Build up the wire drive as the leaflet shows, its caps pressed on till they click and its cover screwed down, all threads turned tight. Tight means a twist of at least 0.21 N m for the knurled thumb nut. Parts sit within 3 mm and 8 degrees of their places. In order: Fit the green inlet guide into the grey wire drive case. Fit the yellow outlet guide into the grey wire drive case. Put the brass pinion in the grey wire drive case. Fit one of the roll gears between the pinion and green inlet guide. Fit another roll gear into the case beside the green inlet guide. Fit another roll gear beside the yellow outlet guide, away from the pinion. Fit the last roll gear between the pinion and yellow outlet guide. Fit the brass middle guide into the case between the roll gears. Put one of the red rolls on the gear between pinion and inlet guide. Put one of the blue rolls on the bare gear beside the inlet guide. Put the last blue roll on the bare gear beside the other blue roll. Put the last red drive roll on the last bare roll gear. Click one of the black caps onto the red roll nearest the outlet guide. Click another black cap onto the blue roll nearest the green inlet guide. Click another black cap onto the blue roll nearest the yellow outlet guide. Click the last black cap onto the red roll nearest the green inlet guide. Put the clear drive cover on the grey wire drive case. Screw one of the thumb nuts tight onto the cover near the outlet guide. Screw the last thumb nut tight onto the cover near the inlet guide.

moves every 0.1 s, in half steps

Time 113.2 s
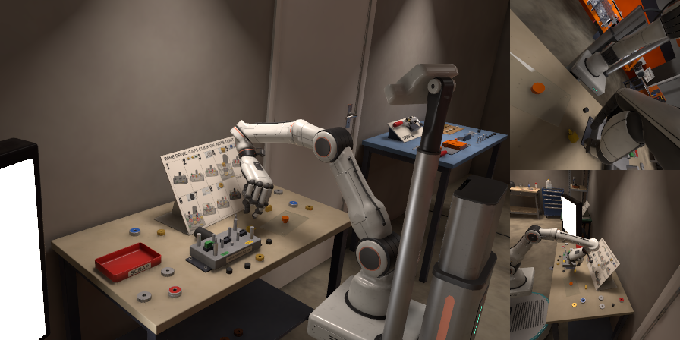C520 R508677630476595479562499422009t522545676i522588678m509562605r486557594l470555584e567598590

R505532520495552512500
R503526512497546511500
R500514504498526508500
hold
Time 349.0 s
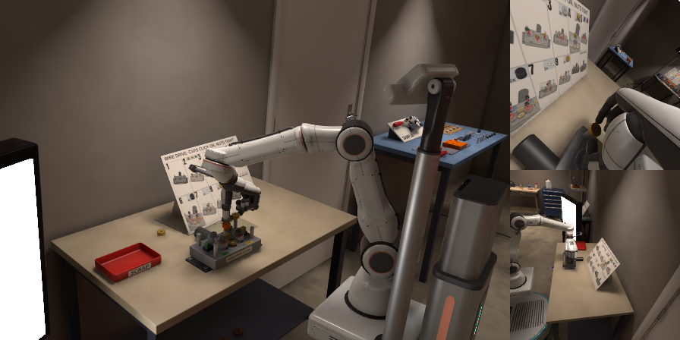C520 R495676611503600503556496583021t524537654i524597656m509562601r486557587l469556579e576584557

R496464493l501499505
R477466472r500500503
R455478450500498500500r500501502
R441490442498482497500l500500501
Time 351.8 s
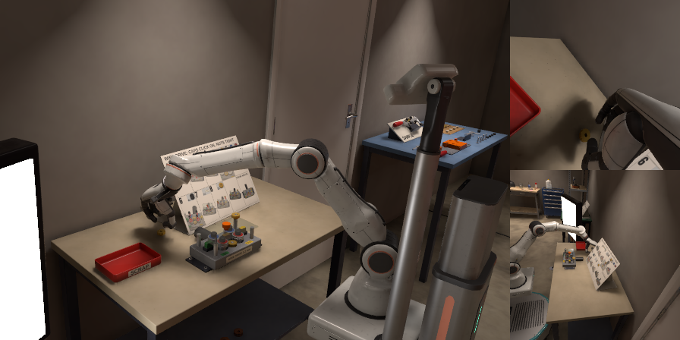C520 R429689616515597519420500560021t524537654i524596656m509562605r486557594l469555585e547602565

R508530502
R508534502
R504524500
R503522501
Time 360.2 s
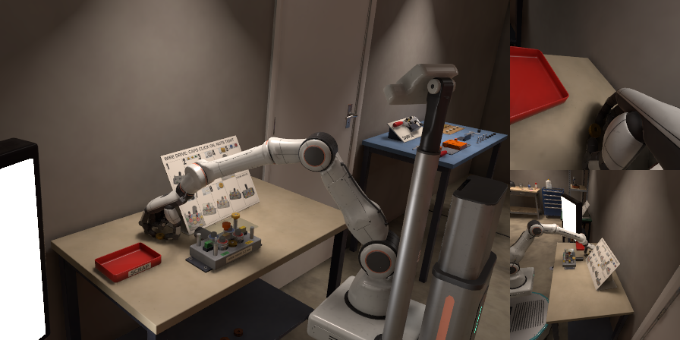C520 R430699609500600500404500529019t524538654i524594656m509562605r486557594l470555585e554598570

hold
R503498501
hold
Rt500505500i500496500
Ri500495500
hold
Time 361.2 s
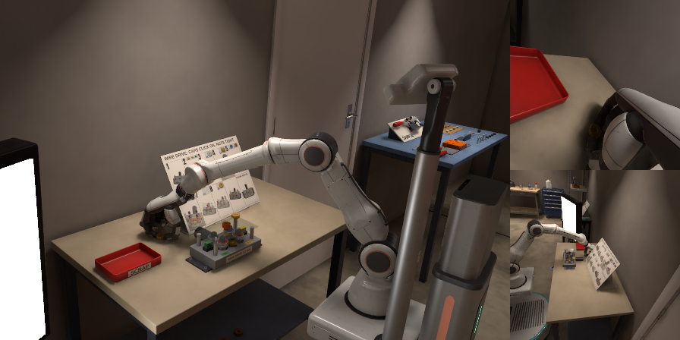C520 R430699609500600500404500529013t524541654i525589656m509562604r486557593l470556584e554598570

Rm500500495r500500496l501501496
Rt501508498i501492498m500500495r500500496l501501496
R502492499t501504499i501496499r500501496
R502482499500498500500t500503500i500497500m500500496r500501496l501501497
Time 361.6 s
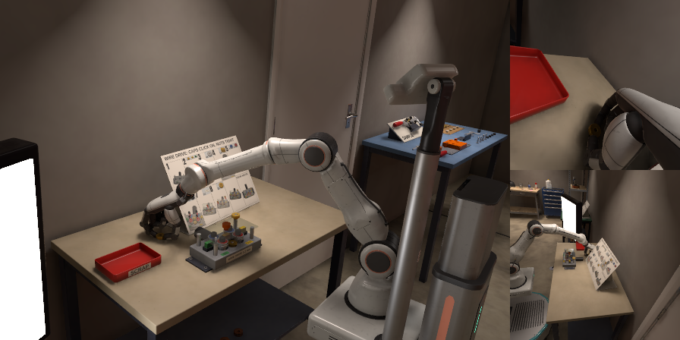C520 R430699609500600500404500529011t525543654i525589656m509562597r486558587l470557578e554598570

R503468498500496500500t500503499m500500496r500501496l500501497
R508454493500494500500m500500496r500501496l500501497
R515444482498492501500i501496498m500501496r500501496l500501497
R526430464498488501500
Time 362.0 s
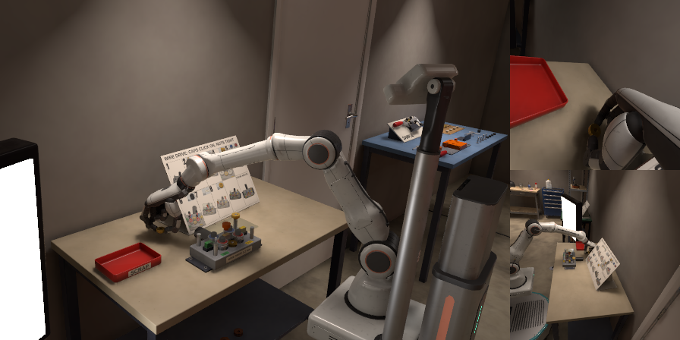C520 R431690607500600500403500525012t525543654i525589657m509562592r486559582l469559575e557595569

R540424449500486500500m500502498r499502498
R552428435499484498500t500504499i501495498m500501498l500500499
R563440429499482498500t500505498r499502498
R569454432499484498500t500506498i501494497
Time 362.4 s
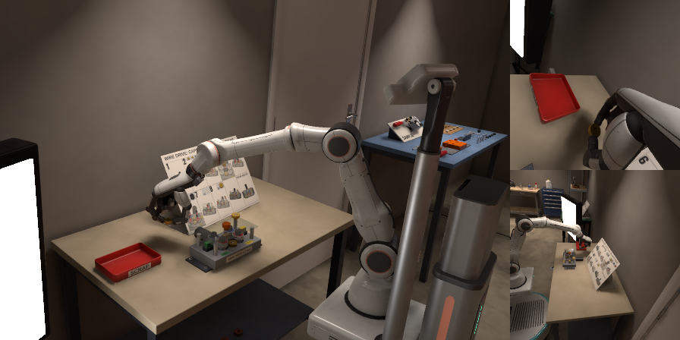C520 R439677596499600500401499515013t524542654i525589657m509564590r486560580l469559573e570587562

R579462429496484498500t501507498i501493497
R585468432496482498500t501508497i501492496
R591474438498482497500i501492497
R596482442498484497500t501509497i502491497
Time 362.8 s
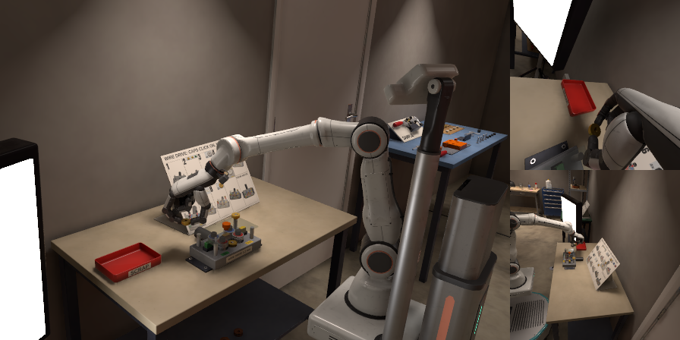C520 R458669579499600500400499501012t525543654i525588656m509564590r485561580l469559573e589581556

R595488449498484497500
R591494458498484497500
R577502469497486495500
R556514481497490495500
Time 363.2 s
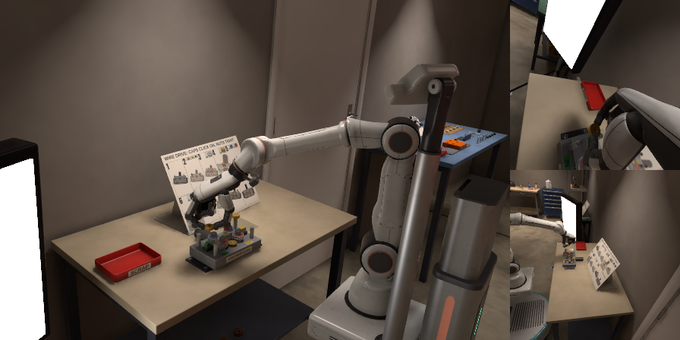C520 R477667570499600500401499490011t525543654i525588657m509564590r485561580l469559573e606579550

R533518490498494497500
R515512498
hold
Rt501508498i501492497l500500499
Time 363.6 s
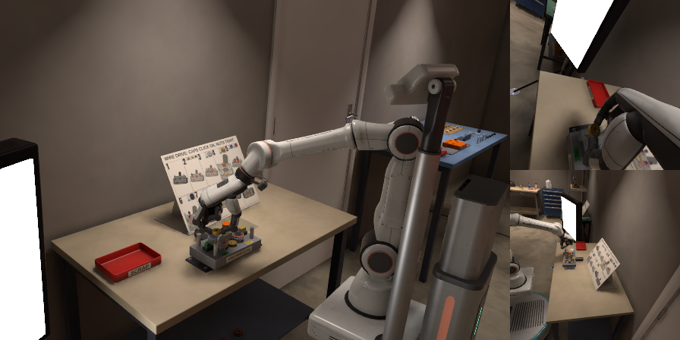C520 R481670568500600500401500487011t525543654i525588657m509564590r485561580l469559573e609579550

Rt500505499i500495498m500501499
R502502499t500503499i500496498
R500508500501500502500m500500501l501500501
R501512502503500501500r500500501
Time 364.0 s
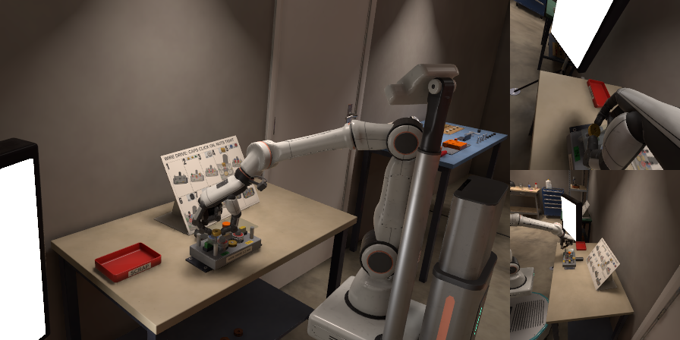C520 R481671568500600500401500487013t524542655i525588657m509564589r485561579l468559572e608579550

R501510502
R501508502
R503506501
R503508501
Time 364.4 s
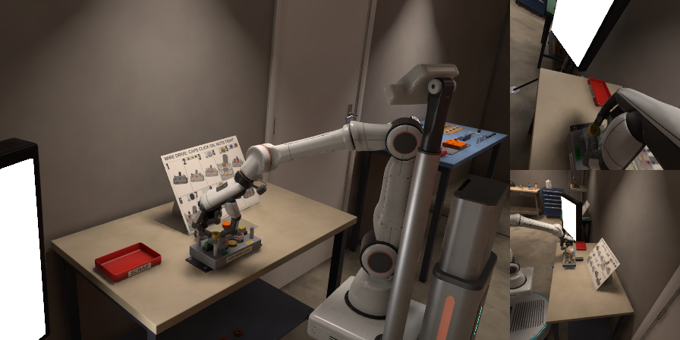C520 R481673568500600501401500487013t524542654i525588657m509564590r486561580l469559573e608579550

R503514501
R503518501501506502500
R503510501501522502500t501505498i501495498
R504500500500534500500t501506498i501494498m500500499r500500499
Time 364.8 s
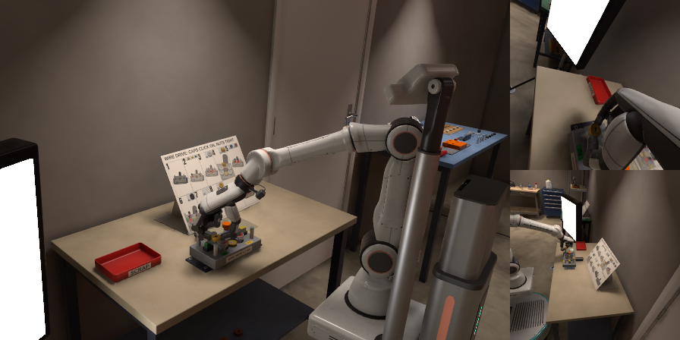C520 R481676569500600501400500494012t524543654i525589656m509564590r486561580l469559573e608579550

R506500499500538500500t501507498i501493497
R505500497500540500500i501492497l501500499
R505500497500538500500t501508498i501491497
R503500498502538499500
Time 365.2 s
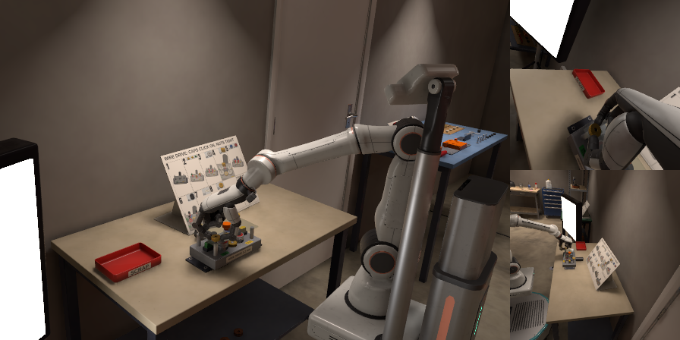C520 R481676569500600500403500523011t524544654i525589656m509564589r486561580l469559572e611579550

R503500498502540499500
R503502498502540499500
R503500498503538501500
R503500498502538499500
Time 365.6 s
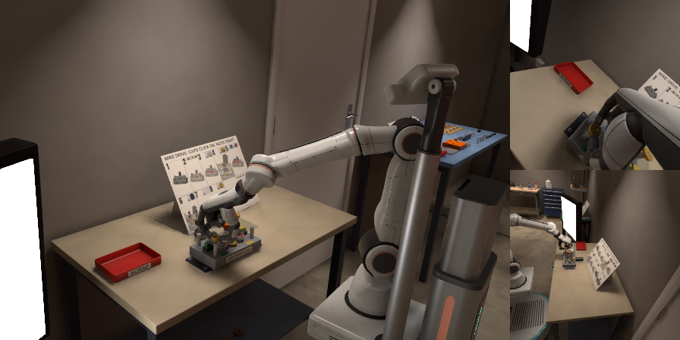C520 R482676569500600500412500547011t523544654i525589656m509564589r486561580l469559572e611579550

R502502496502538499500
R502502496502534499500
hold
hold
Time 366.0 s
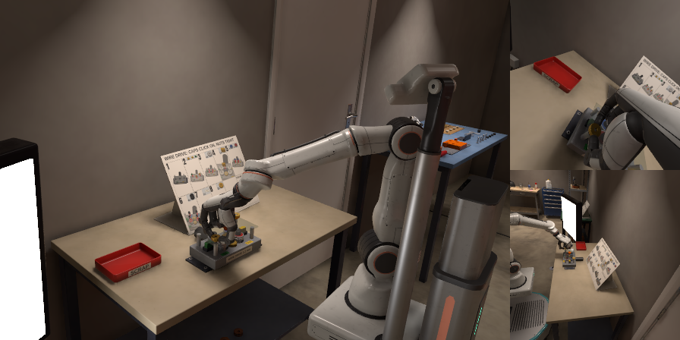C520 R482676569500600501427499568011t523544654i525589657m509564589r486561580l469559572e608579551

R502500499502500499500
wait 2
R501502497t501505499i501494498
Rt500501500i500499500
Rt500499500i500501500
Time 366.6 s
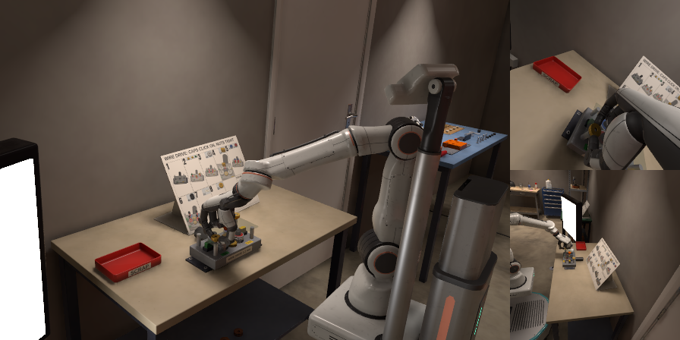C520 R482676569500600502427499568012t523544654i525589657m509564589r486561580l469559572e607579551

Rt501498500i500501500
Rt501498500i500502500
Rt500497500i500502500
Rt500497500i500503500
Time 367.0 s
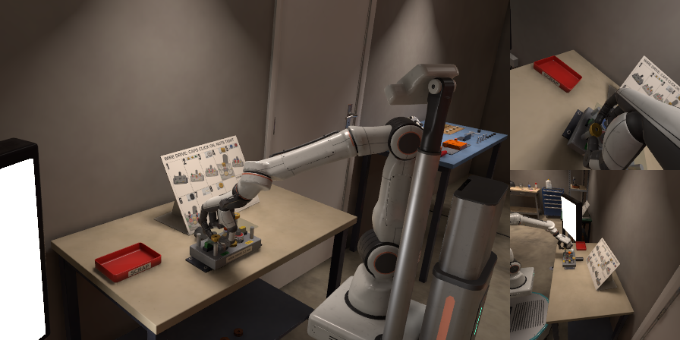C520 R482676568501600502427499568016t523541654i524592657m509564589r486561580l469559572e607579551

hold
Rt500499500m500499503r500499502l500499502
Rm500499508r500499505l500498505
R498496497m500499508r500498505l501498508
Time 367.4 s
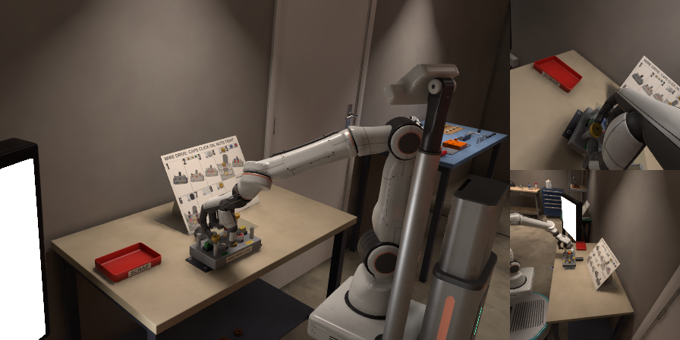C520 R482676568501600502427499568018t523539654i524594657m509563593r486560582l469558574e607579551

R489492485t501500500m500500509r500498509
R490490471m500499508l501500503
R505494458r500499507l500500502
R516498463m500500504r500500503l500500502
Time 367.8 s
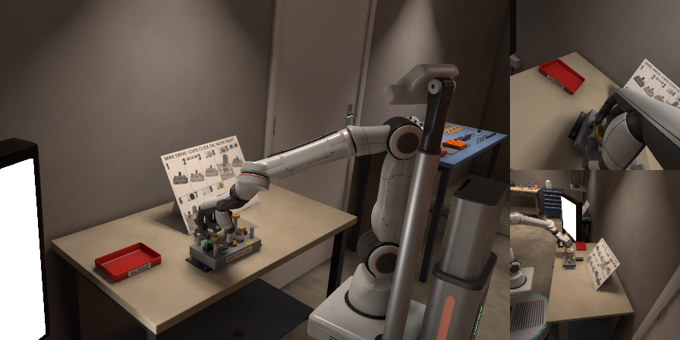C520 R481675562501600502427499568018t524539654i524594657m509562604r486557591l469557581e606579551

R510498494r500500503l500500502
R505498525l501500502
R509500539
R520498542i499500499l501499501
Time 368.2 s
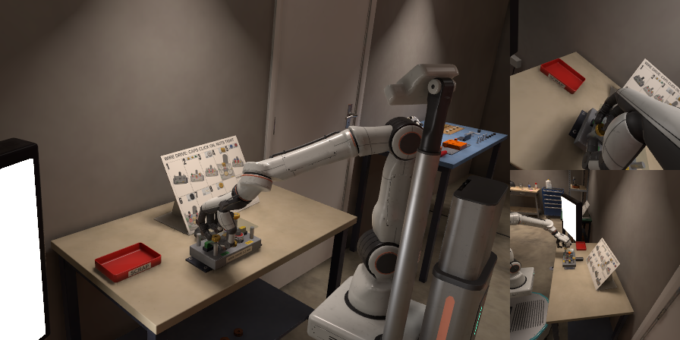C520 R481675563500600502426499568018t524539654i525595657m509562605r486557594l469557583e608579551

R533498534l500499501
R541500518
R539500507500502500500i500496498
R518498515l501500501
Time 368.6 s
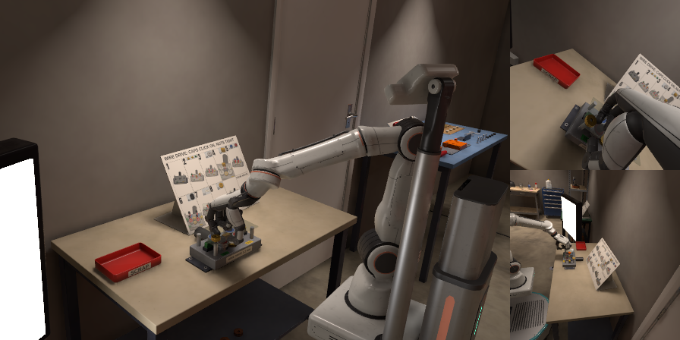C520 R489675569501600501427499568019t524539654i524596657m509562606r486557594l469556584e615579551

R469498546i500496499
R441498557i500499500
R459502524i500501501
R488500484
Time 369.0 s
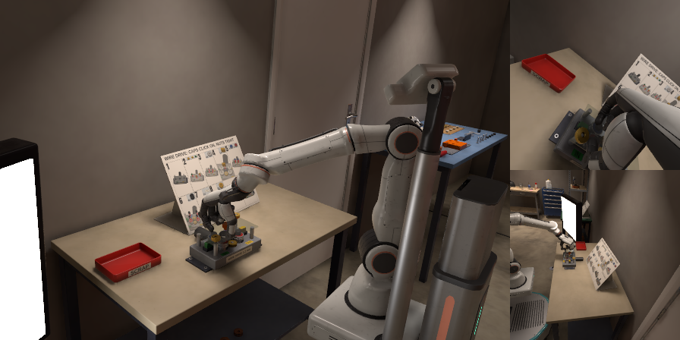C520 R481675576502600501427501568018t524539654i524594656m509562606r486557594l470556585e606579551

R497498463
R487498461t503500501
R470498469
R461500481t506504500
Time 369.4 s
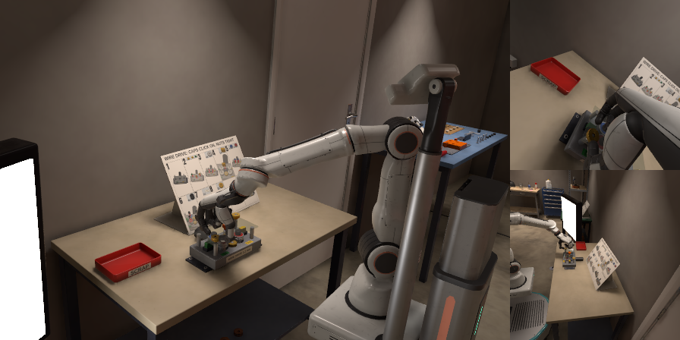C520 R479674569501600502427499568024t521533656i524594656m509562606r486557594l470556585e604579551

R461502493t506507499
R483502487t504509498
R535500457t501507498
R563498445t499502499
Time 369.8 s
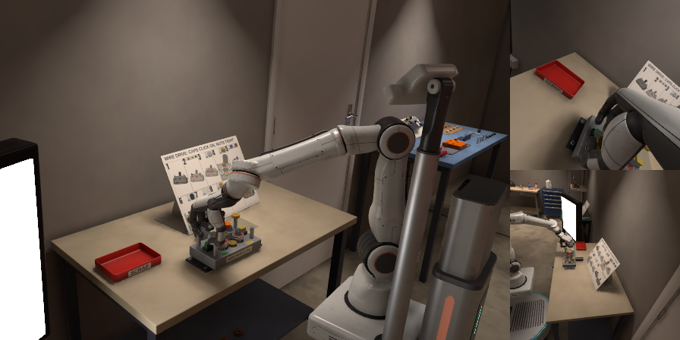C520 R476675564501600502427500568016t527541654i524595656m509562606r486557594l470556585e602579550

R545496478t498498500
R516500519t498497501
R508500537t498498500
R520500542t499499500
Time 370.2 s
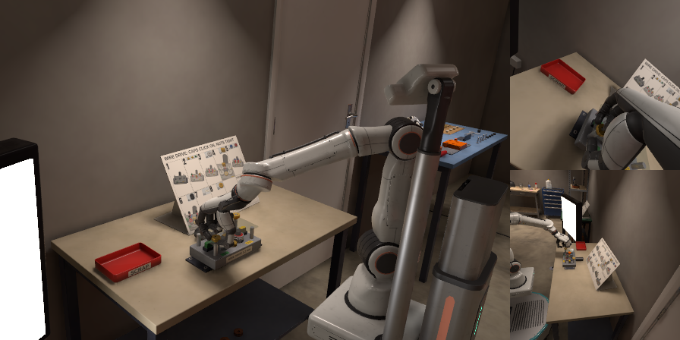C520 R481675564500600502426499568019t525539655i525596657m509562606r486557594l470556585e607579551

R536500534i499498500
R541500518i499497499
R540500509i500496499
R516498516i500496498
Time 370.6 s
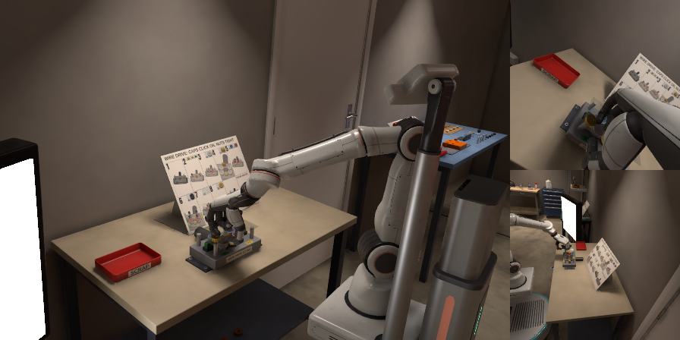C520 R489675569501600501427499568020t524538654i524596657m509562606r486557594l470556585e615579551

R467498547i500497499
R440500556i500499500
R462502522i500501500
R488498484i500501500
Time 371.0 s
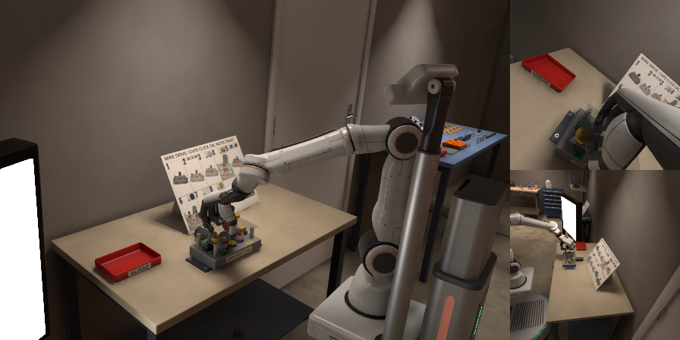C520 R481675576502600501427501568018t524538654i524594656m509562606r486557594l470556585e606579551

R495496464
R487498461
R471500470t504502500
R461500481t505505500
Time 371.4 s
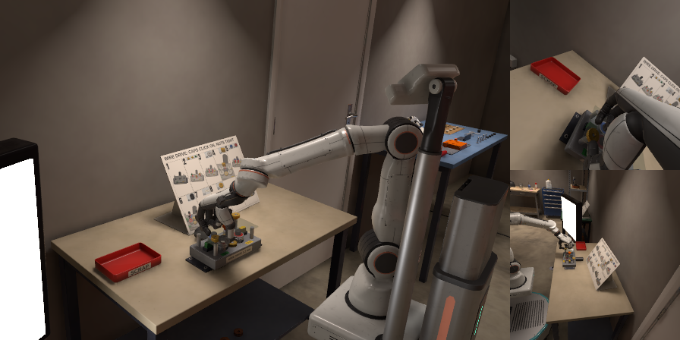C520 R479675570501600502427499568024t521533656i524594656m509562606r486557594l470556585e604579551

R460500491t505508499
R483500487t503509498
R535500457t501507498
R563498445t499502499
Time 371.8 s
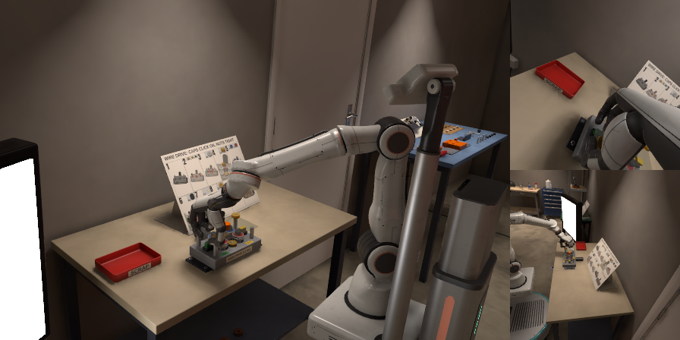C520 R476675564501600502427500568016t527541654i524595656m509562606r486557594l470556585e602579550

R545496478t498498500
R516498519
R507500540
R519500545i499501501
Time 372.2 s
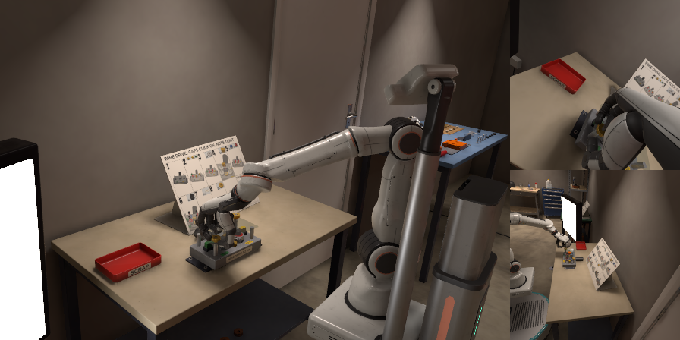C520 R481675564500600502426499568018t525539654i525596656m509562606r486557594l470556585e607579551

R536500534
R541498518i499497500
R540500509
R532500502i500496499
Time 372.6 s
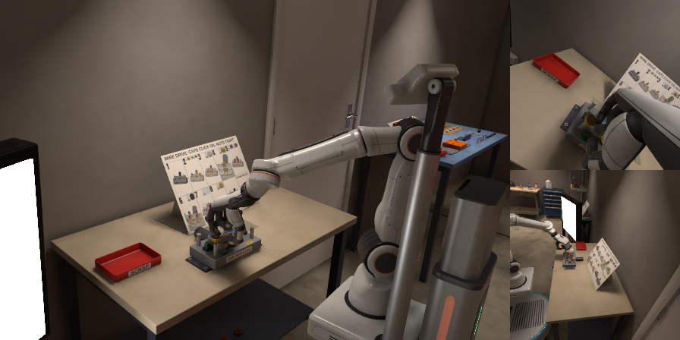C520 R489675569501600501427500568018t525539654i524595657m509562606r486557594l470556585e615579551

R516498500
Ri500500499
R501500502
hold
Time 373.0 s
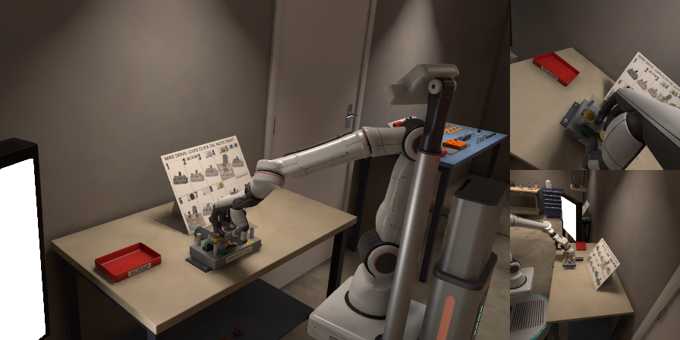C520 R491675569501600502427499568018t525539654i524594656m509562606r486557594l470556585e616580551

hold
R465498534
R431498561
R446502538
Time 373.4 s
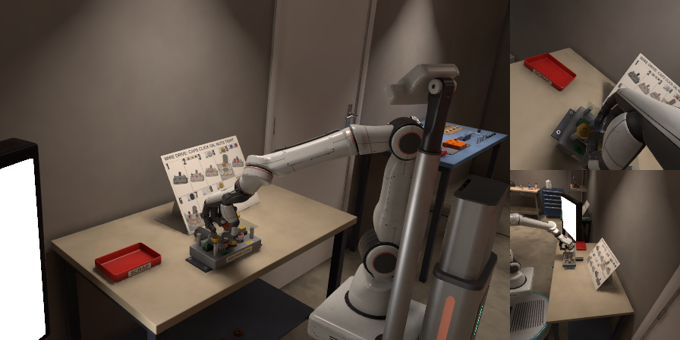C520 R482675576502600501427501568018t525539654i524594656m509562606r486557594l470556585e608579550

R483500491
R497496467
R490498459t502500501
R474498464t505500501
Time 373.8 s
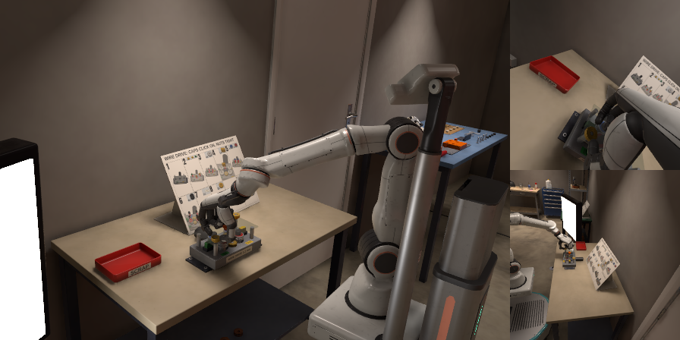C520 R480675570501600502427500568021t521536655i524594656m509562606r486557594l470556585e606579551

R462500478t505502500
R461502493t505505499
R473502493
R519500466t501506499
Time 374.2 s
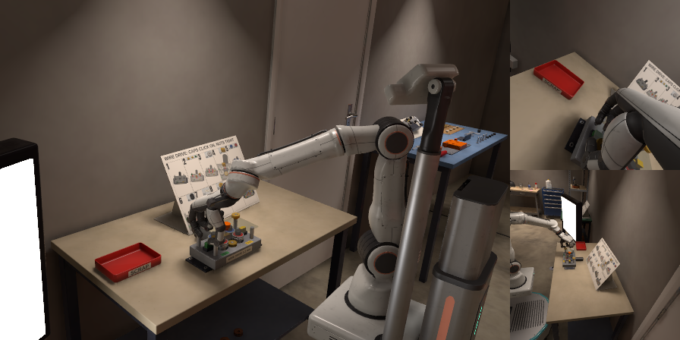C520 R474676567501600502427500568018t526539655i524594656m509562606r486557594l470556585e599579550

R561498441t499503499
R554496466t498500500
R521498509t498498500
R507500535
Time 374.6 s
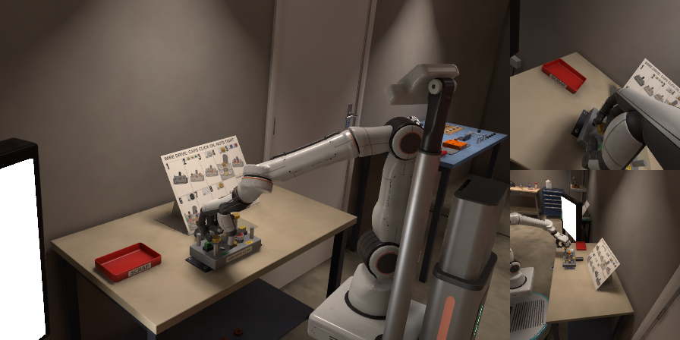C520 R482675561500600502427498568017t525540654i525594656m509562606r486557594l470556585e607579551

R513500543
R534500538i499500501
R542498524
R541498511
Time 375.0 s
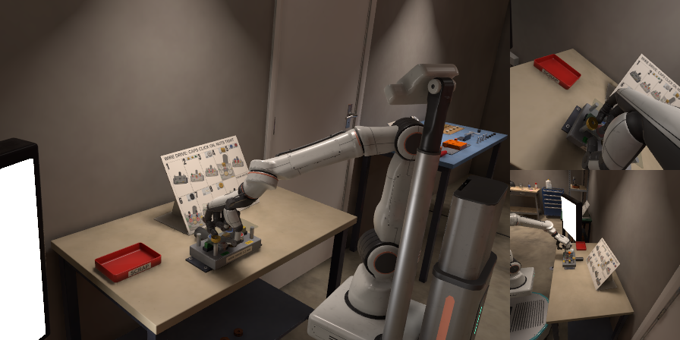C520 R487675569501600501427500568020t524539654i524598658m509562606r486557594l470556585e612579551

R530498508i501495498
R483500535i501495498
R443500561i500498499
R449500536i500501500
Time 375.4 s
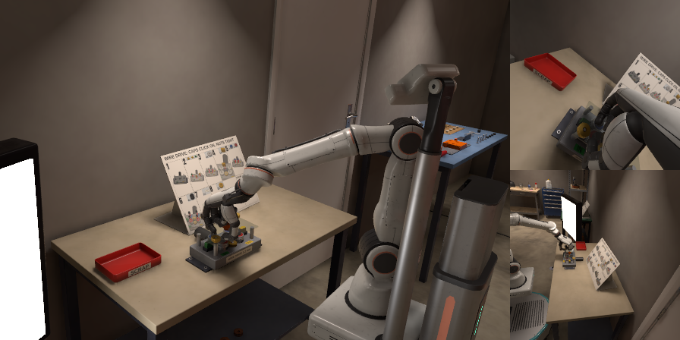C520 R482676576502600501427500568018t524539654i524593656m509562606r486557594l470556585e608579551

R482498492
R497496467
R490498459
R475500466t504501500
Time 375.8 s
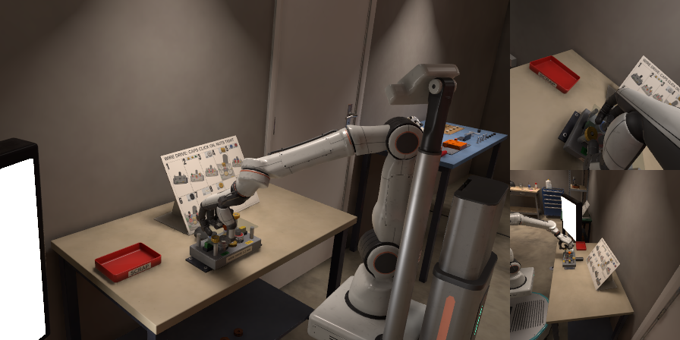C520 R480675570501600502427500568021t521536655i524594656m509562606r486557594l470556585e606579551

R464500477t505503500
R461500493t504505499
R473500493t502507499
R518500467t501506499
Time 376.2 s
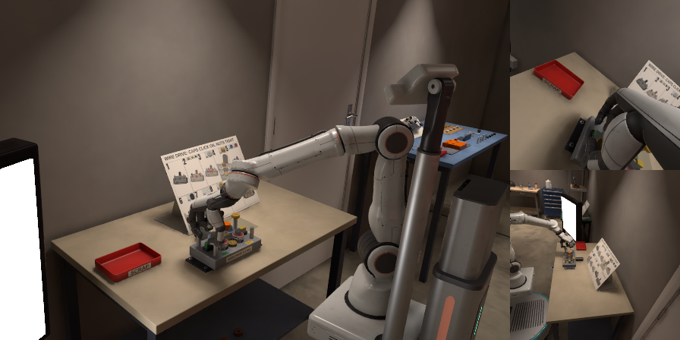C520 R474676568501600502427500568019t526538655i524594656m509562606r486557594l470556585e599579550

R561498441t500503499
R554496466t498499500
R522498510
R507502535t498498500
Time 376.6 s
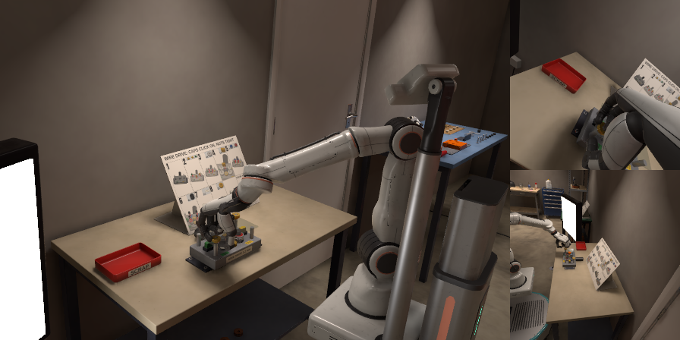C520 R482675561500600502427498568017t525540654i525594656m509562606r486557594l470556585e607579551

R513500543
R532500539t500499500i498501501
R542500524
R543500510i499496500
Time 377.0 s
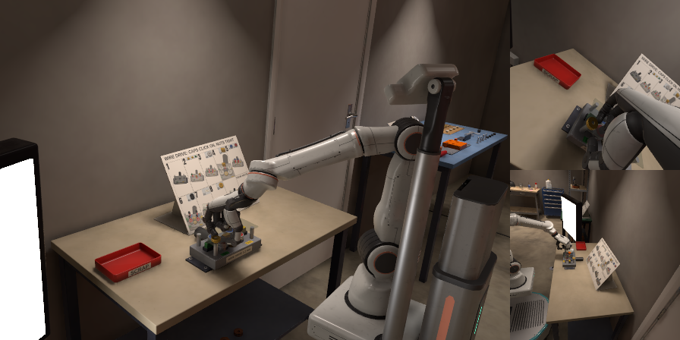C520 R487676569501600501427500568020t524539654i523598657m509562606r486557594l470556585e612579551

R530498508i500495499
R483498535i500495499
R443498561i500498499
R449502536i500501500
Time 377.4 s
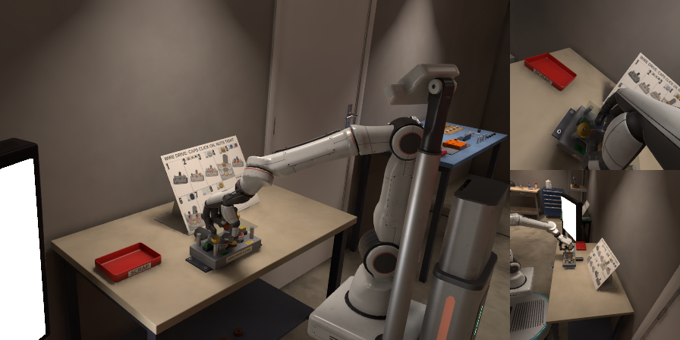C520 R484675575501600501427500568018t524538654i524593657m509562606r486557594l470556585e609579551

R481500495i500501500
R497498467
R490498459
R475500466
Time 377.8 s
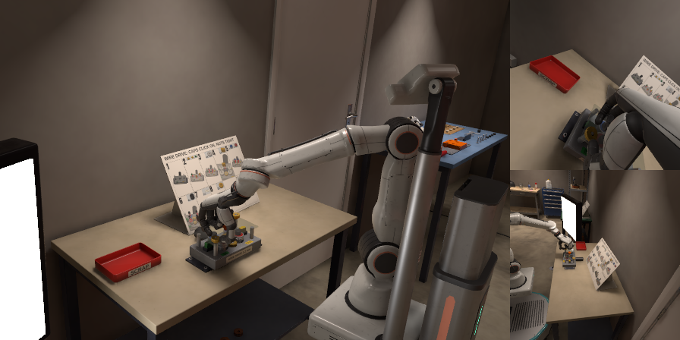C520 R480676570501600502427500568021t521536655i524594657m509562606r486557594l470556585e606579551

R465500479t505503500
R460500491t505505500
R471500498t503507499
R518500503t501506499
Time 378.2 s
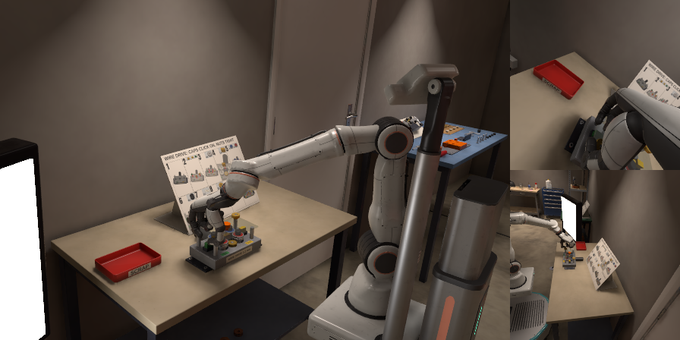C520 R474676568501600502427500568017t527540655i524594657m509562606r486557594l470556585e598579550

R558498504t499502499
R553498504t497499500
Rt495499500
Rt497499500
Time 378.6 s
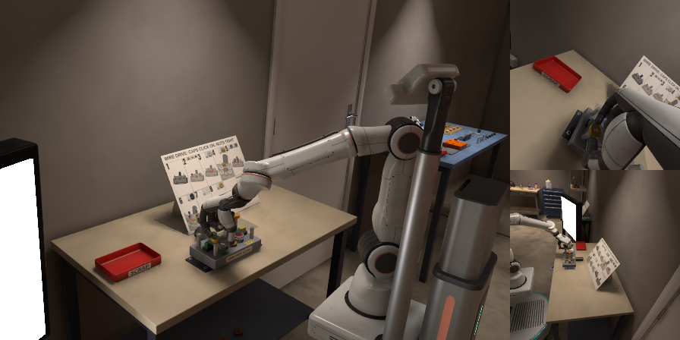C520 R482676568500600502427499568017t525540655i524594657m509562606r486557594l470556585e607579551

Rt499499500
R501498497
R495498487
R488498472
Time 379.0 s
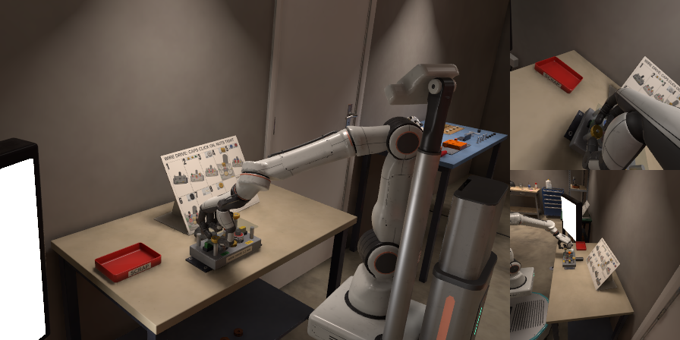C520 R481676567501600502427499568018t524539655i524594657m509562606r486557594l470556585e606579551

R499500459
R514500457
R516498484
R507498517
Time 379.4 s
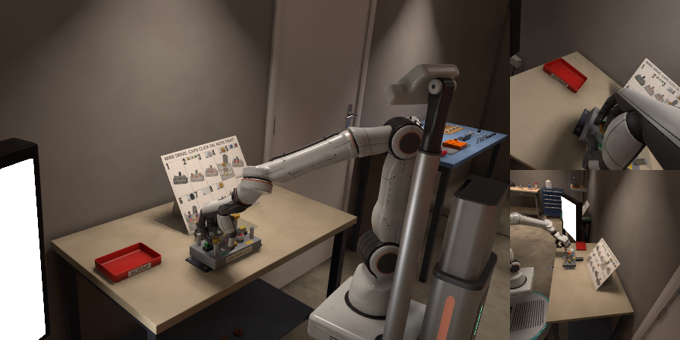C520 R482676560501600502427499568018t524539655i524594656m509562606r486557594l470556585e606579551

R505498536
R513498543
R528498537
R542500524
